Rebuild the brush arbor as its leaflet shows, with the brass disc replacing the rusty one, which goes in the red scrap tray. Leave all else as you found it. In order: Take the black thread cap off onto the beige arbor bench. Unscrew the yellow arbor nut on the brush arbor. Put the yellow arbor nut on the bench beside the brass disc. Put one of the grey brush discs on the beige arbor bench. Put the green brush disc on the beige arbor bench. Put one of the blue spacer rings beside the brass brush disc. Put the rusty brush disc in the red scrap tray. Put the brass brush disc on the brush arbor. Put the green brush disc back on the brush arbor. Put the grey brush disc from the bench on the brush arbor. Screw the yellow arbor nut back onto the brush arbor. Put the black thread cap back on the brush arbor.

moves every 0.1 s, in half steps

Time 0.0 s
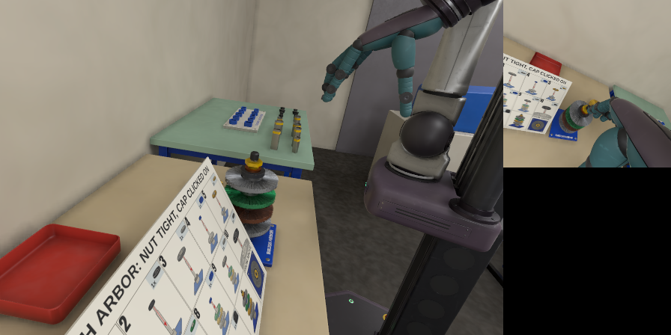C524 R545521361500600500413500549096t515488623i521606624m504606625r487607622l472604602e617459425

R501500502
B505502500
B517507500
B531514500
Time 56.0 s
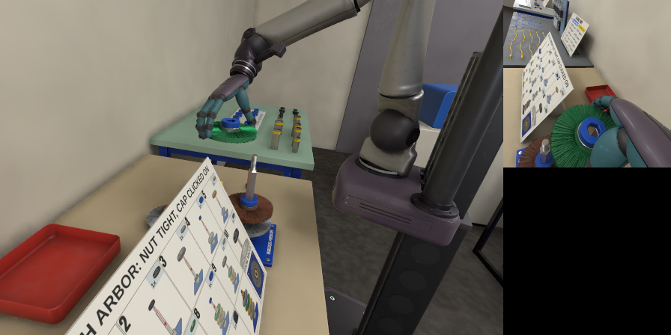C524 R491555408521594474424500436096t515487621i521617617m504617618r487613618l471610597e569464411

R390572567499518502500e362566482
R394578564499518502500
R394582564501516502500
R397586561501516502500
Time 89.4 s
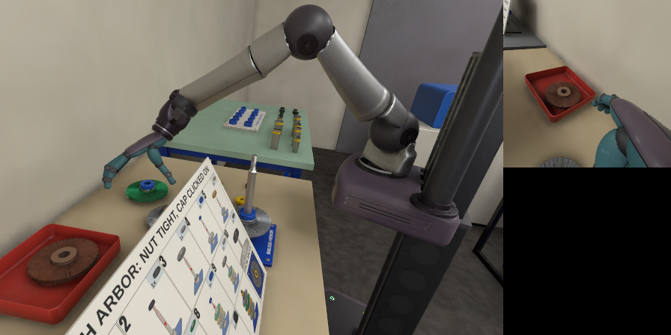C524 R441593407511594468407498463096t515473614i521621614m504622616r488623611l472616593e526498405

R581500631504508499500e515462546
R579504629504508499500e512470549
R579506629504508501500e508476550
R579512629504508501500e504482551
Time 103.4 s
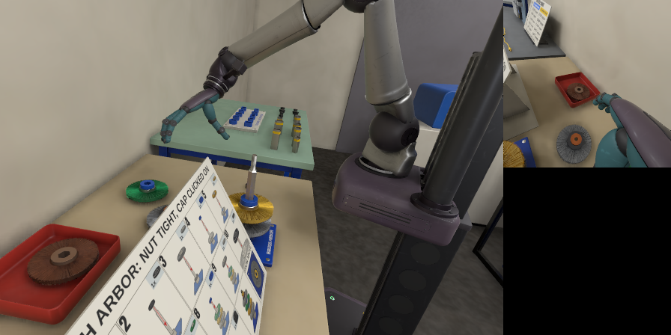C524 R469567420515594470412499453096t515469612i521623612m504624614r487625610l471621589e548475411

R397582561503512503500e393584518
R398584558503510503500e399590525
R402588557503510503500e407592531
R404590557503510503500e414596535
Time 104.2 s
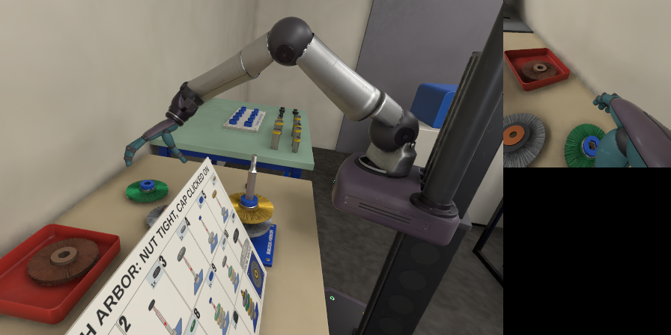C524 R437596438511596473407500464096t515469612i521623612m504624614r487625610l471621589e519505421

R454576528503508503500e464574525
R471558517
R486536508501504504500
hold
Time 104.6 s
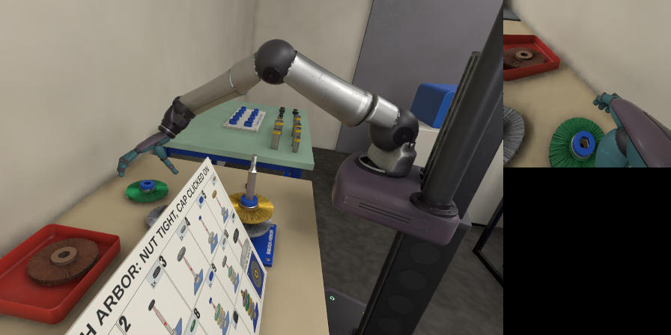C524 R431607442509596473406500467096t515469612i521623612m504624614r487625610l471621589e514514424

hold
hold
R502498501
hold
R502506501
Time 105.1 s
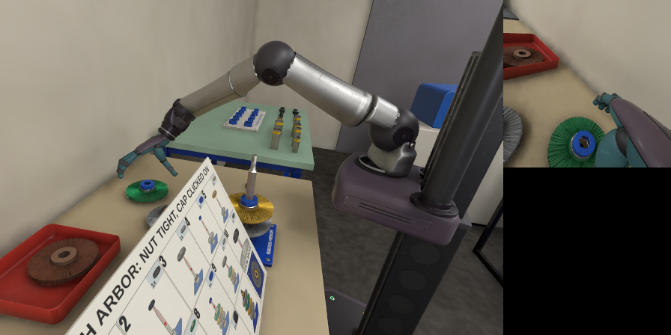C524 R431608442508596473406499467096t515469612i521623612m504624614r487625610l471621589e514515425

R503520503
R503538503
R504554505
R503558503
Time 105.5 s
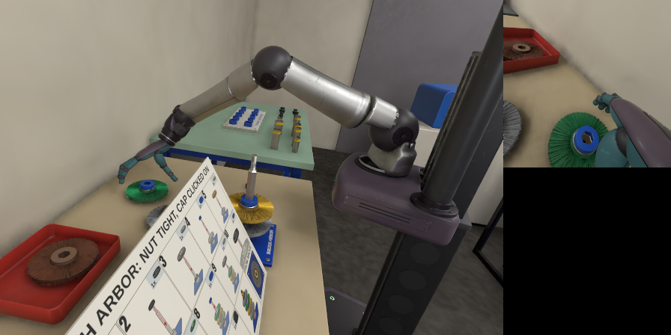C524 R431614443508596473406499467096t515469612i521623612m504624614r487625610l471621589e513518426

R505554503
R504538499
hold
R502508501
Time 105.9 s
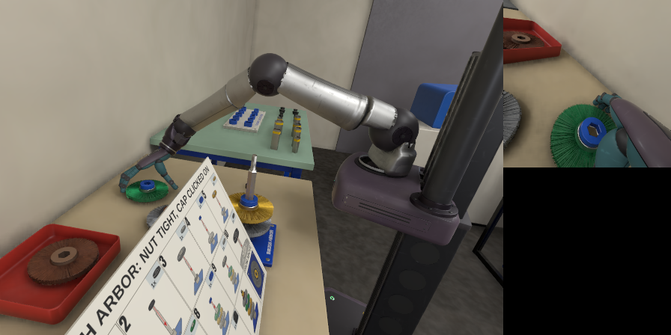C524 R431620442508596473406499467096t515469612i521623612m504624614r487625610l471621589e512522427

hold
hold
hold
Rt500504503i500496503m500495504r500495504l501495505
Rt500505503
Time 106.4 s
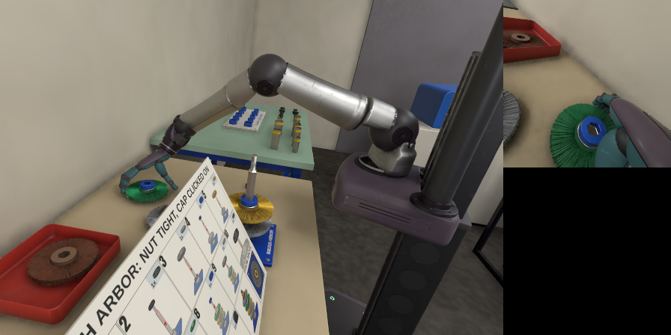C524 R431621443508596473406499467096t515471613i521622613m504622616r487623612l471618591e512522428

Ri500496503m500495504r500495504l501495505
Ri500499501m500495503r500495504l500495504
Rt500501501i500502499m500499500r500495504l500495504
Rt500501501r500494504l500495504
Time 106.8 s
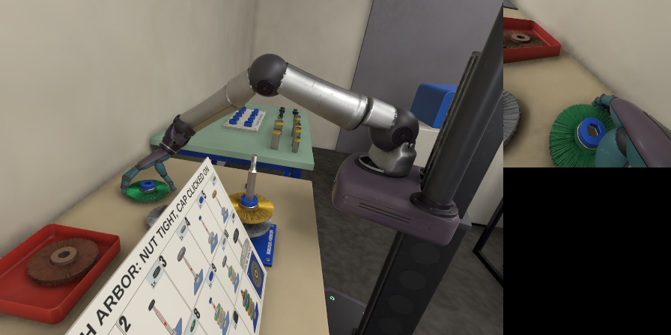C524 R431621443508596473406499467096t515475616i521621614m504619618r487616617l472612597e512522428

Rt500503502m500501499r500493504l500495504
Rt500504502r500493503l500495504
Rt500504502r500493503l500496503
Rt500504502r500498500l500494504
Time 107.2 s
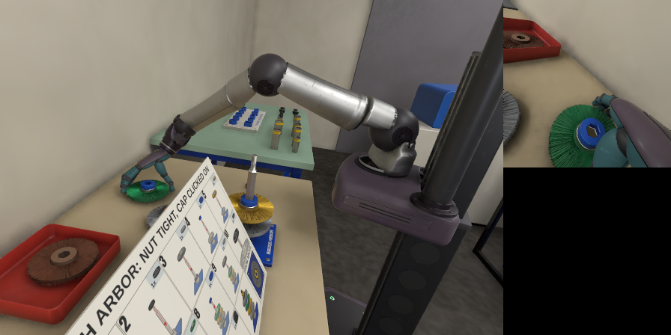C524 R431620443508596473406498467096t515479618i521622614m504619617r488613619l472606601e512522428

Rt500503502r500499500l500495503
Rl500496503
Rt500502501l500497502
R502498499t500502501r500499500
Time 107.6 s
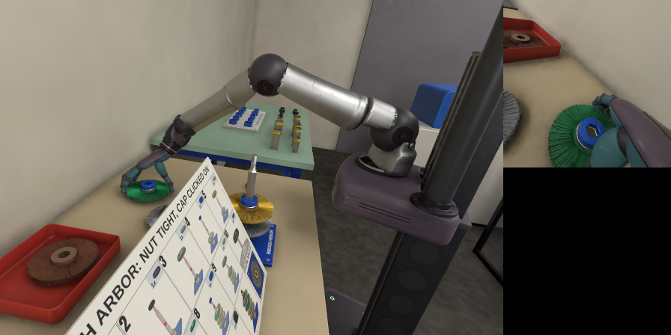C524 R431620443508596473406498467096t515482620i521622614m504619617r488614618l472601604e512522428

Rt500505503l500501500
Rt500502501i500499500r500502499l500505497
Rt500508502i500496502m500498501l500511493
Rt500517503i500492504m500495501r500501499
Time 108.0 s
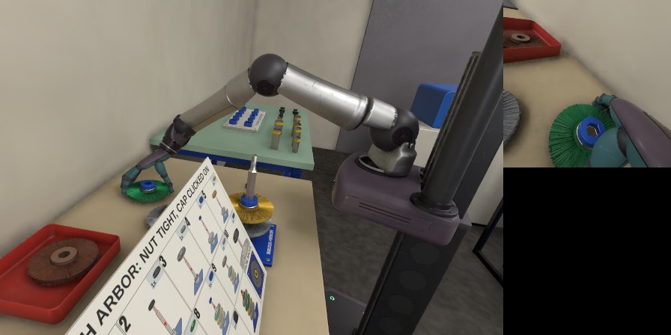C524 R431621443508596473406499467096t515485621i521620614m504619617r488615617l472608600e512522428

Rt500522504i500490505m500494502
Rm500493502r500498500
Rt500517504r500496501
Rr500497501
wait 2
R502492501
R502486501e500500492
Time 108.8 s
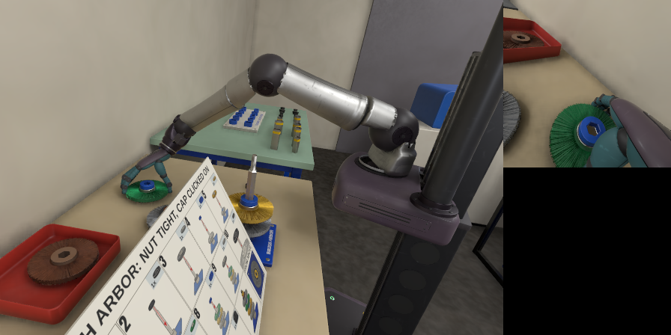C524 R431620443508596473406499467096t515487621i521619615m504619618r487615617l472611598e512522428

R502478501
R502468499
R504448499500498500500
R509426495500496500500
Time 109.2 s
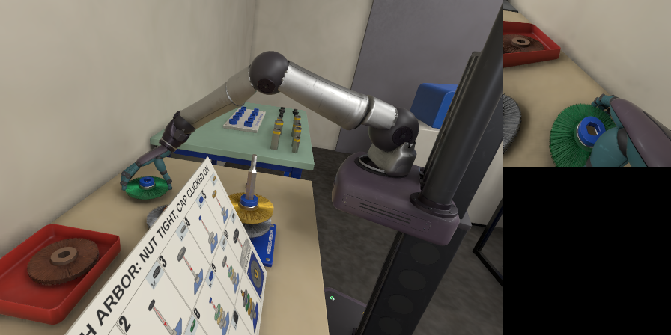C524 R431617443508596473406499467096t515487621i521619615m504619618r487615617l472611598e512520426

R525402486500492500500
R543386477500488500500e537416469
R563382467500486500500
R578384459500484500500i499492503r501497501
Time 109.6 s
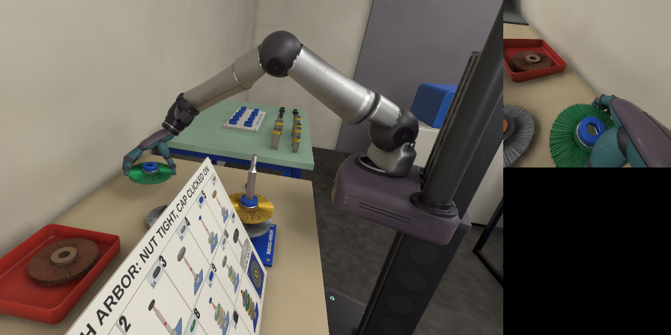C524 R436601440509596474407499462096t515487621i521619615m504619618r487615617l472611598e517508422

R586390452500484500500
R593394448500482500500e571402459
R597398447499482498500e578408459
R600402444499482498500e585412461
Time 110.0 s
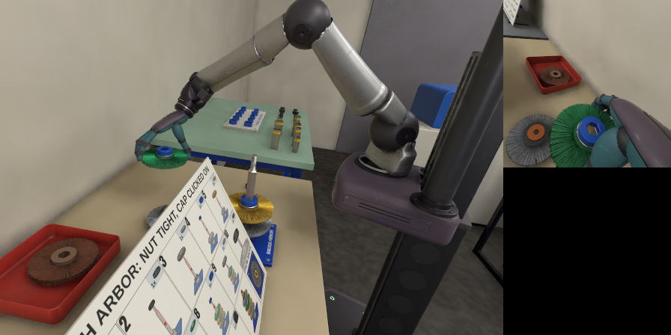C524 R450584432511596475411498454096t515487621i521619615m504619618r487615617l472611598e529491416

R604406443499484498500e593414467
R606410442500482500500e600418473
R608414442500482500500e606422478
R609418439499482498500t499516503i499493503m501493502
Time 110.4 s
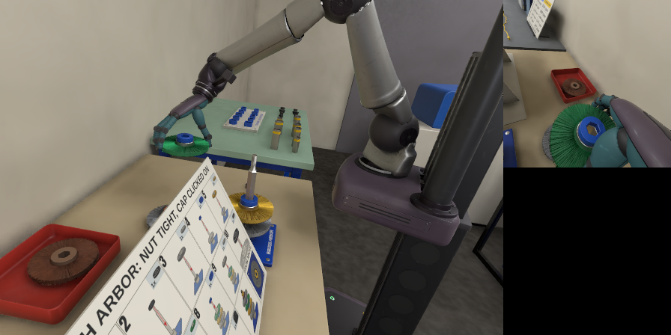C524 R466570423513596476416498446096t515487621i521619615m504619618r487615617l472611598e544477411

R611422439499484498500
R615424438499484498500
R617430437500482500500
R619434435500482500500
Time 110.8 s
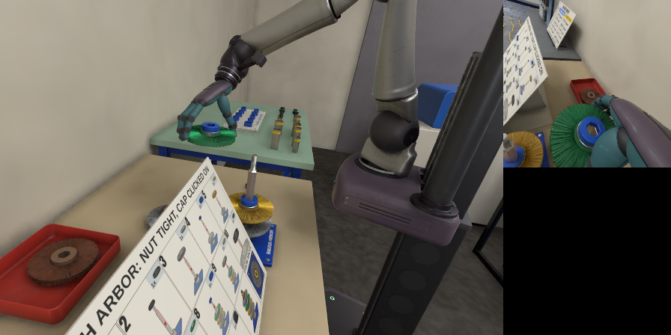C524 R483558413516596478421499439096t515487621i521619615m504619618r488615617l472611598e564466411

R617446435499482498500
R615458438499484498500
R603482445499486498500r501496502
R587506454500488500500
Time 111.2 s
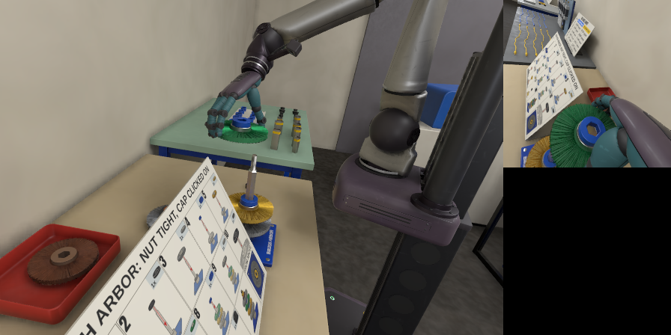C524 R501551402518596479426499432096t515487621i521619615m504619618r488615617l472611598e585460419

R558524469500490500500
R534534482
R516526491
hold
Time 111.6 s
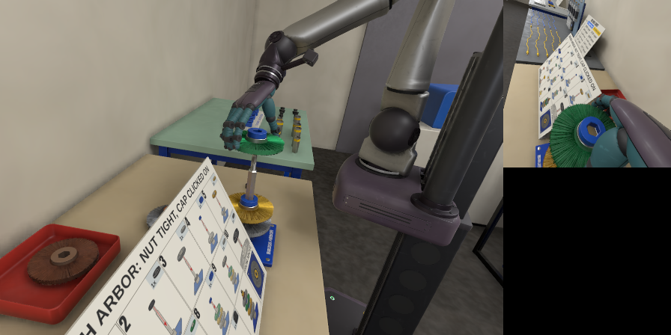C524 R508556398519596480429499429096t515487621i521619615m504618618r488614617l472611598e589459421

hold
hold
hold
R502512506498498501500
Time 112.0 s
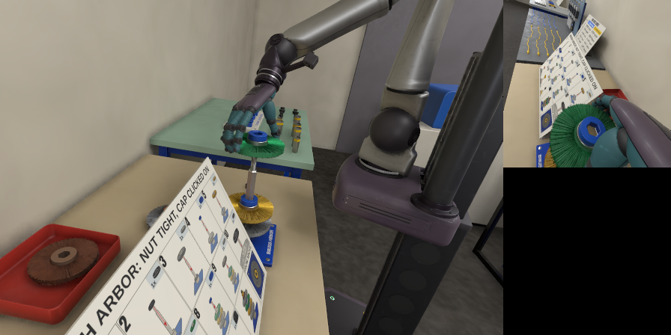C524 R509556398519596480430499429096t515487621i521619615m504618618r488614617l472611598e589459421

R500526508498496499500i499494503e467504472
R502548508
R501558504
R503558503
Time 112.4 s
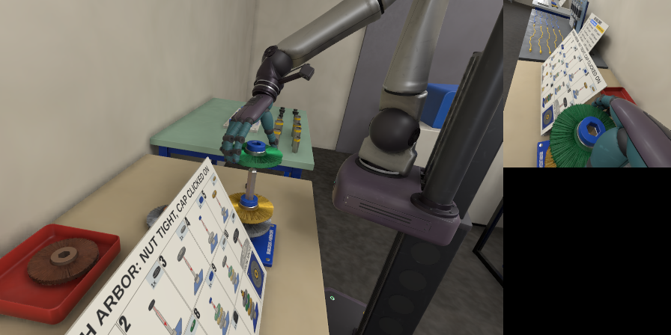C524 R508564399520596479431499428096t515487621i521619615m504619618r488614617l472611598e583460416

R503550503
R502544501
R501542502
R501554502499500498500
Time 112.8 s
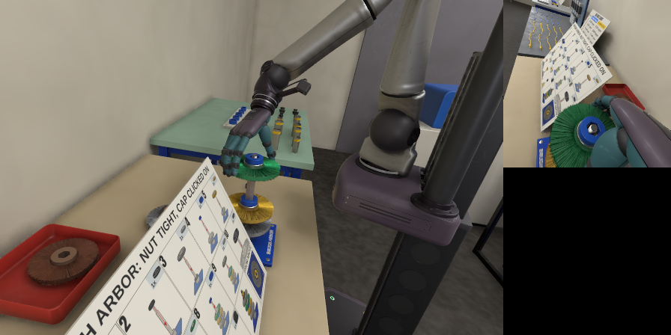C524 R508571399520596479431499428096t515487621i521619615m504619618r488614617l472611598e576462413

R502570501497500497500
R503576503e421534464
R502576501
R502560501
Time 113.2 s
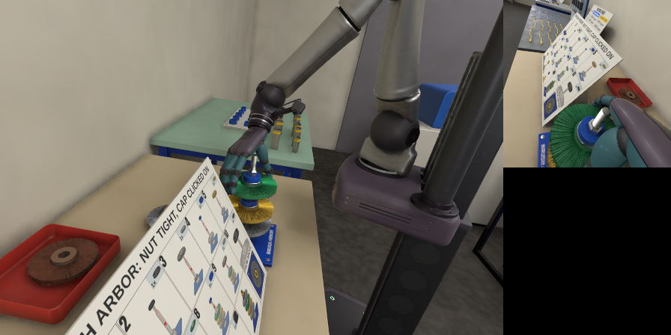C524 R508583399522595478431499428096t515488621i521619615m504619618r488615617l472611598e565467408

R502544501t500516503i499494502m500492502
R503524503
R502512501
hold
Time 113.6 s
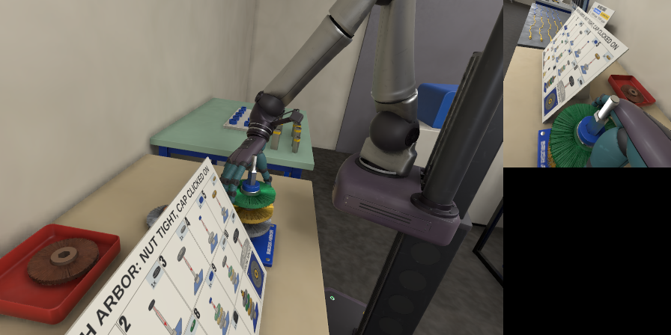C524 R508588399521595478431499428096t516488621i521619615m504619618r488615617l472611598e559469406

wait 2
Rt499508502i500497501m500496501r500498501
Rt499500500i500500501m500500501r500500501l500501500
R502498501t500498499i500502498m500502498r500502498l500502498
R502494501t502496498i500504496m500504496r500504497l500504497
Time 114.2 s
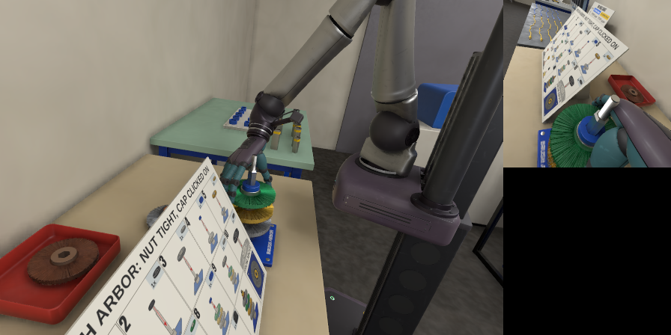C524 R508588399521595478431499428096t516486620i521621614m504620617r488616616l472612597e559470406

R502480501t501490495i500506494m500505495r500507494l500509492
R502462501t499487494i500506495m500505496r500509494l499509491
R502438501t497489495i500501500m500502499r500506495l499506494
R502420501t499493496i500498503
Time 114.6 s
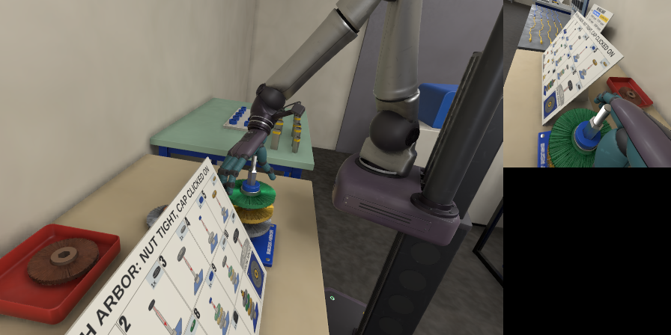C524 R508582399521595478431499428096t515473615i521626610m504625613r487625610l471620589e563467408

R502410501t500496497l500501499
R502406501
R502404499
R502404501t500499500
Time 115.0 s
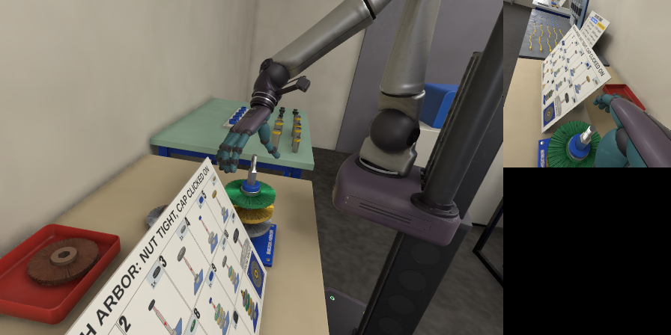C524 R508567399521595478431499428096t515470612i521624612m504625613r487625609l471621588e576462413

R501406502
R497412503
R474428505500502500500
R447446511500506500500e483504484
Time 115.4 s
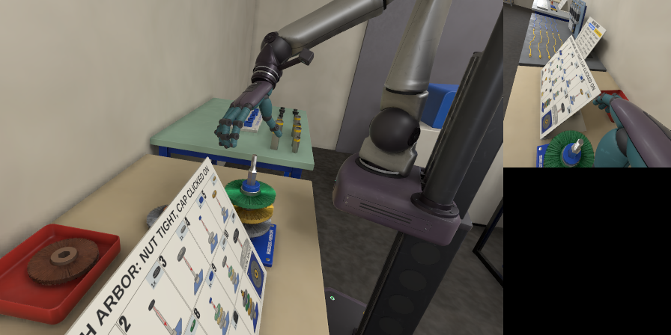C524 R506554399521595478430499428096t515469612i521624612m504625613r487625609l471621588e586460419

R414472519500508500500e435516454
R390498523500510500500
R379526527501512502500
R377546527501512502500
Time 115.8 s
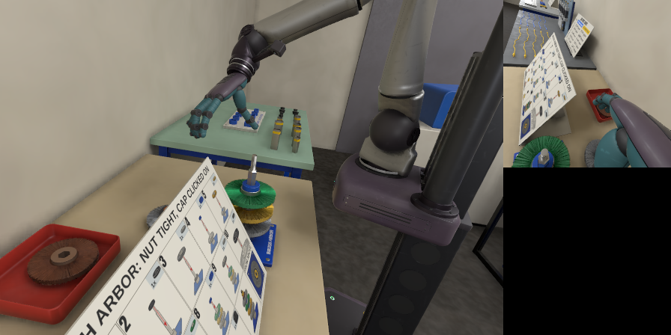C524 R489554403520595477427499432096t515469612i521624612m504625613r487625609l471621588e573463411

R383566527501512502500
R391580525501512502500e375566470
R402596522501512502500e383570476
R414606519501512502500e391572483
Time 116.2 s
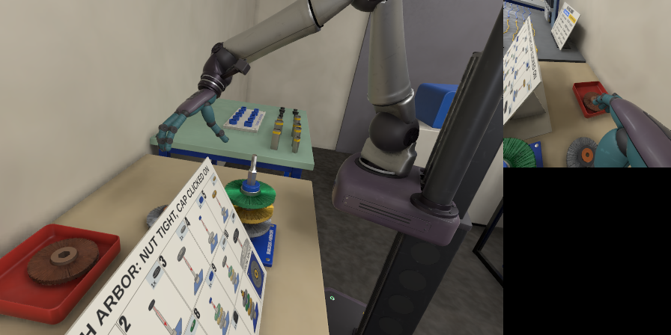C524 R472566406518595477422499437096t515469612i521624612m504625613r487625609l471621588e553473406

R426616517501512502500e402572491
R438622516501514504500e410574497
R452630514501514504500e418574499
R463632511503514503500e427572500
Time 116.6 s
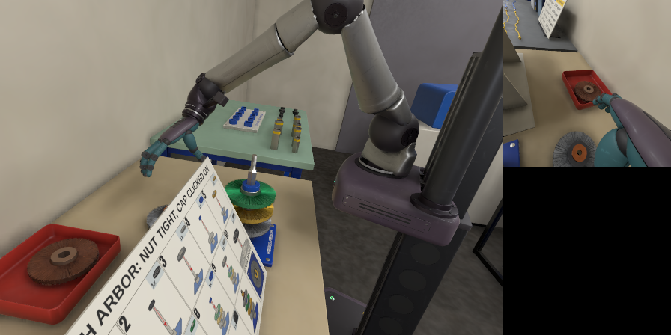C524 R461586409516596476418499442096t515469612i521624612m504625613r487625609l471621588e537485405

R477628507502512501500e436568502
R487616504502510501500e447562503
R495592504501508502500e459550501
R499566502501506502500
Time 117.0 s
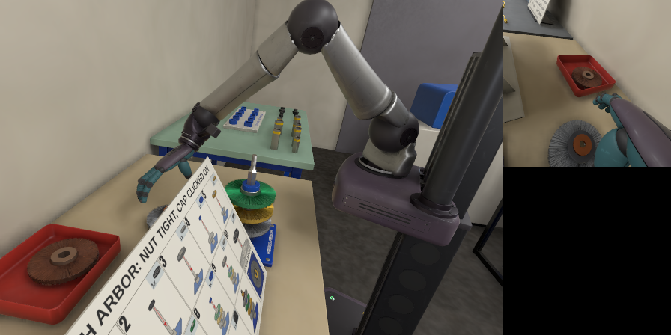C524 R458604409515596476415499447096t515469612i521624612m504625613r487625609l471621588e528495406

R501538502
hold
hold
R502500501
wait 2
